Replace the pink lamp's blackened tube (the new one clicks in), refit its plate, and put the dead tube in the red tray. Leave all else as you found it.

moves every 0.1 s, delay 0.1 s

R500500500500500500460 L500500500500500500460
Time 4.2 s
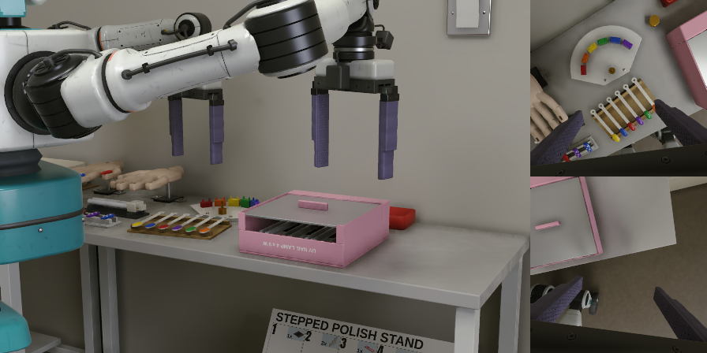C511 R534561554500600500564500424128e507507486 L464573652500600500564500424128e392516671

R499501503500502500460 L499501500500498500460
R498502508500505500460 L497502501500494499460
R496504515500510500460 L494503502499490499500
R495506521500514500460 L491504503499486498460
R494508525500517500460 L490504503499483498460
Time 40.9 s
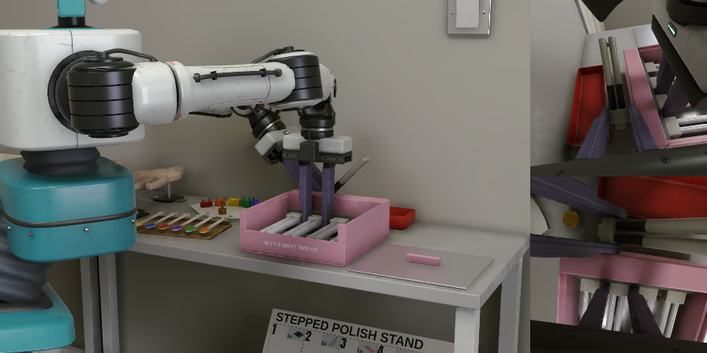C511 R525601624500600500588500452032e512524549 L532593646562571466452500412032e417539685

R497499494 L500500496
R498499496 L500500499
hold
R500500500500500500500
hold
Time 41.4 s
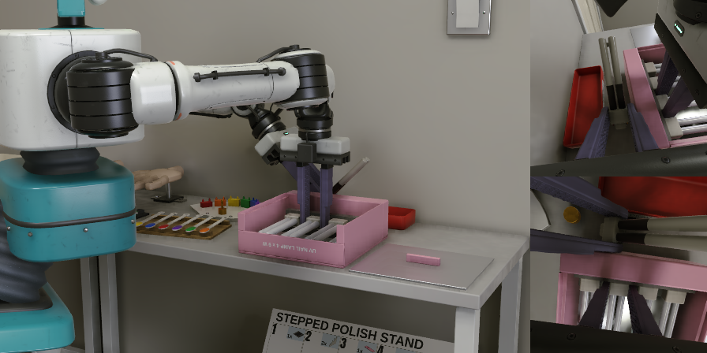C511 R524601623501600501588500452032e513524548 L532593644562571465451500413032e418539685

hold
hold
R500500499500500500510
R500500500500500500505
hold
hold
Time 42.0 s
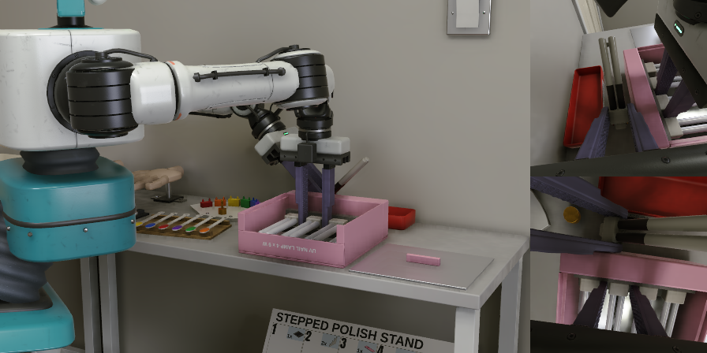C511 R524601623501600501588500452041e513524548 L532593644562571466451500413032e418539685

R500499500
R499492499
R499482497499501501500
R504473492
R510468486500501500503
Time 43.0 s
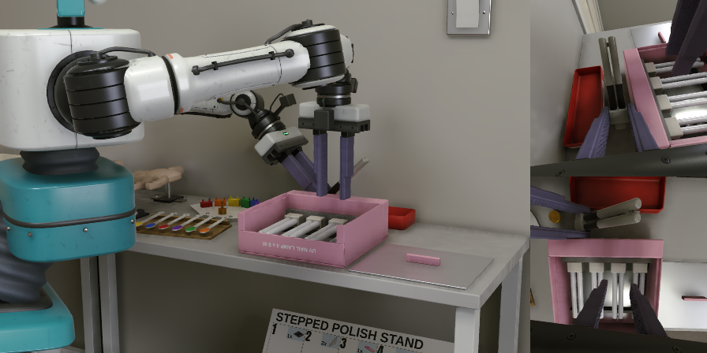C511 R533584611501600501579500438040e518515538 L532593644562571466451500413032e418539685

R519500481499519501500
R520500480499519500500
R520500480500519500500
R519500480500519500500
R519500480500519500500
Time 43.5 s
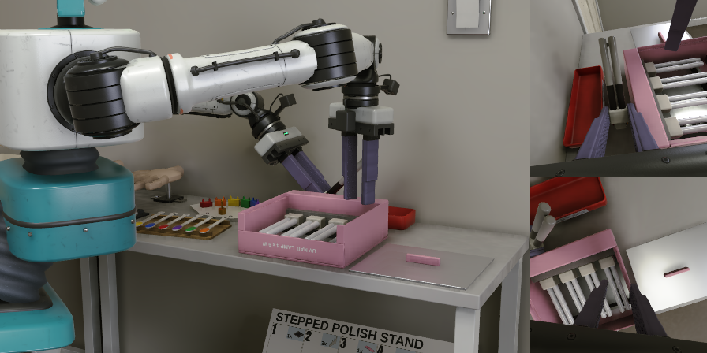C511 R544584600500600500552500415040e521515529 L532593644562571466451500413032e418539685

R520500481500519500500
R520500480500519500500
R519500480499519500500
R519499480499519500500
R520499480500519499500
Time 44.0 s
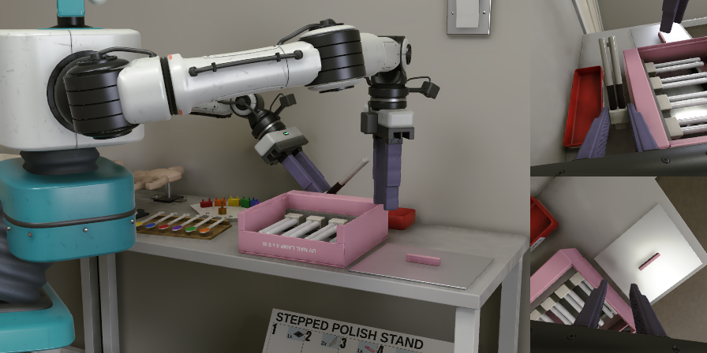C511 R555584589500600500518500402040e523515521 L532593644562571466451500413032e418539685

R520500481500519499500
R519501481500519500500
R518503482500518500500
R515507485500518500500
R511511489500519500500e501502497
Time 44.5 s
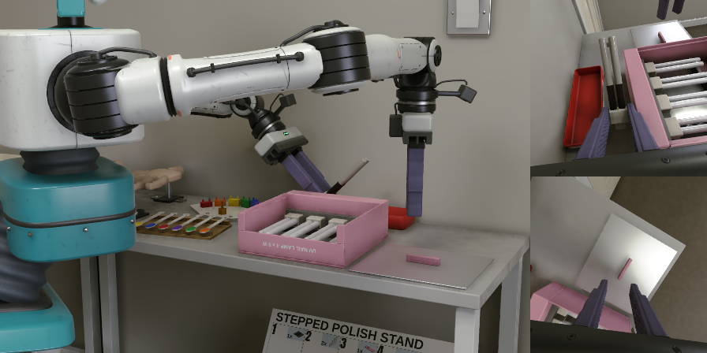C511 R566585578500600500479500402040e524516515 L532593644562571466451500413032e418539685

R507516493500519500500
R505519496500517500500
R502518498500513500500
R501513500500509499500
R500507500500505499500
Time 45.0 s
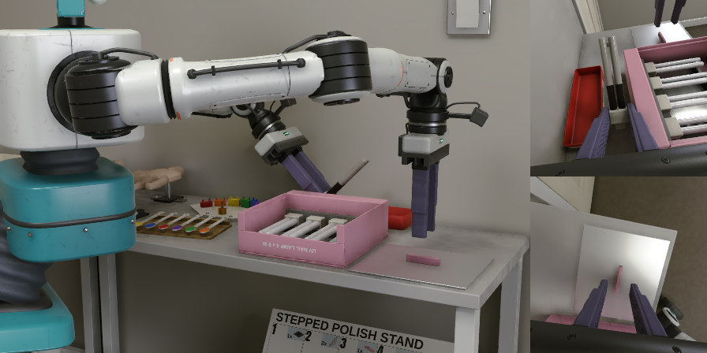C511 R568594576500600500452500412040e525519515 L532593644562571466451500413032e418539685

hold
hold
R500506500
R500513500
R500519500
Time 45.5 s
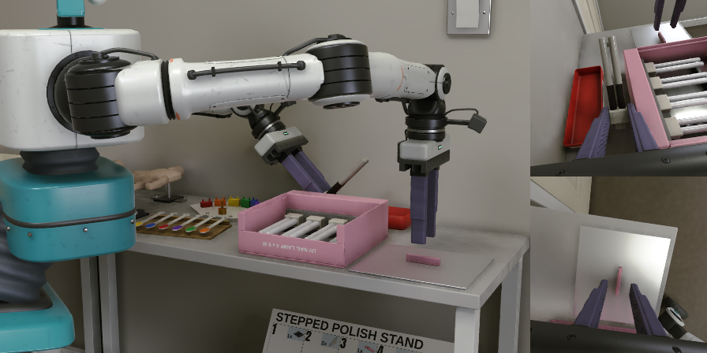C511 R568597576501600500451500413040e525521515 L532593644562571466451500413032e418539685

R500520500
R501517500
R500513499
R500508500
hold
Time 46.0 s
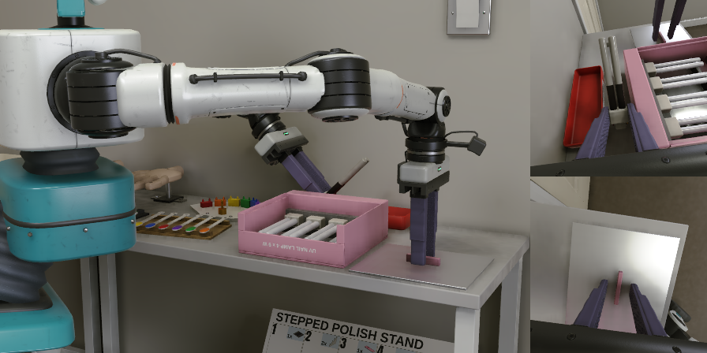C511 R568605576500600500451500413040e525525515 L532593644562571466451500413032e418539685

R500501500500500501500
R500500500500500501460
hold
hold
hold
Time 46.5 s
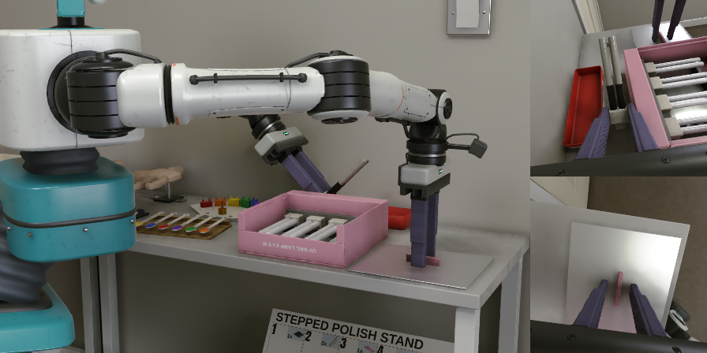C511 R568606576500600500451500413036e525525516 L532593644562571466451500413032e418539685

hold
hold
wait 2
R500494500
R500486500
R500476500
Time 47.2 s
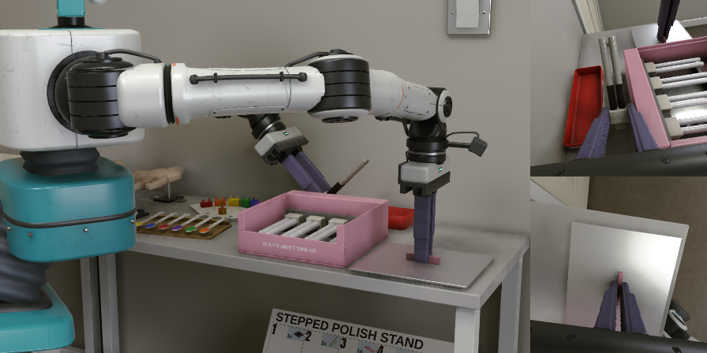C511 R568603576500600500451500413007e525524516 L532593644562571466451500413032e418539685

R500468500
R500460500
R498455501
R492461505
R484472510499500500500
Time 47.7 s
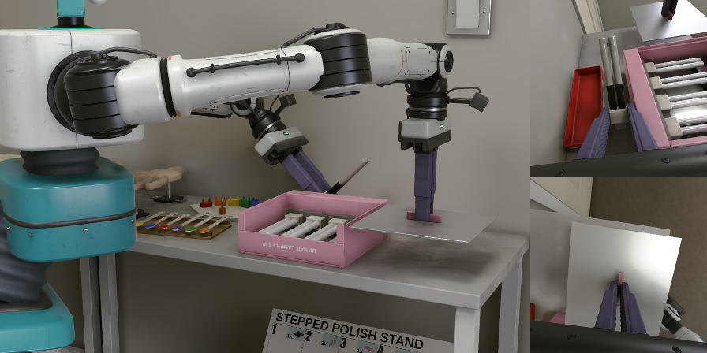C511 R567583577500600500451500413007e524515515 L532593644562571466451500413032e418539685

R473485517
R463494523499499500500e497489506
R459498526499499500500
R458499527499499500500
R457500527499500500500
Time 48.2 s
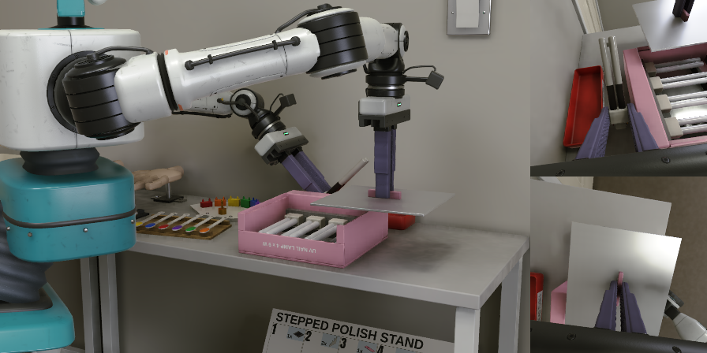C511 R550579587501600498451499413007e523510518 L532593644562571466451500413032e418540685

R457500527499500500500
R458500527499499500500
R460500526
R466501522499500500500
R474504516
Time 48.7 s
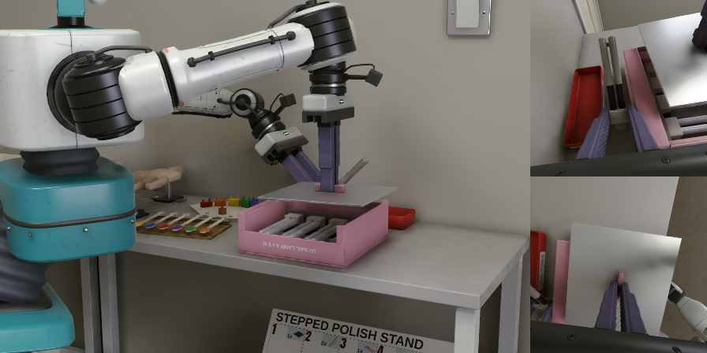C511 R527579602501600496452497412007e520508528 L532593644562571466451500413032e418539685

R485509509
R494513504
R499509500
hold
hold
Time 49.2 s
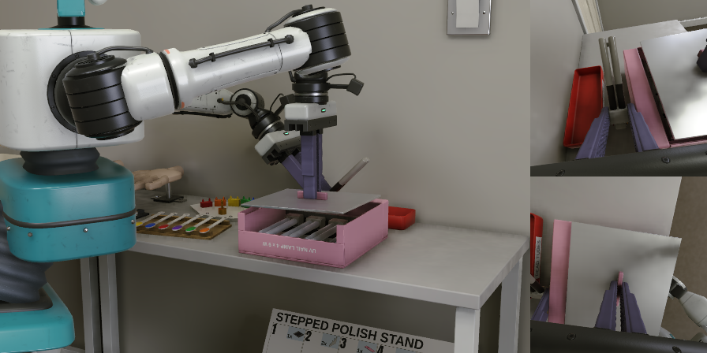C511 R522583605501600496452497412007e519510533 L532593644562571466451500413032e418539685

hold
R501503501499500500500
R501506502
R500507502
R500506501
